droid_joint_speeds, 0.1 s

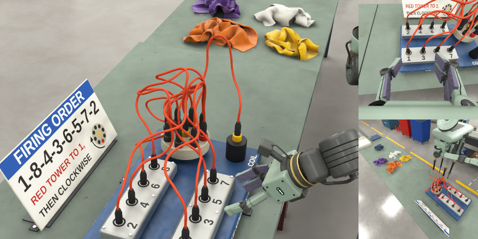R joints -111 95 62 40 65 94 60, 373 677 214, 72 -1 -69, 2 -100 3, 76. Torso joints 616. Base. Camera 154 1399 911, 36 -74 -57, -90 -44 0

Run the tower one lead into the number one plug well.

[-0.28, 0.33, 0.17, 0.65, 0.02, 0.21, -0.55, 0.33, 0.003, 0.000, 0.000, 0.00]
